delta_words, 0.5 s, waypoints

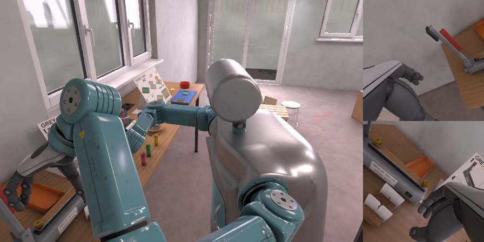R -276 617 747, 0 100 0, -94 0 34, 30, tips 15 24 124, 21 69 125, 4 69 125. L -243 330 349, 0 100 0, 100 0 9, 96, tips 15 12 123, 21 -106 124, 4 -106 125. Base. Camera 741, 0 43 90, 100 1 0

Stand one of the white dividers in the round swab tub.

R away 1 tipaway 0t500500500i500500500m500500500 L away 1 tipaway 0 B519540499
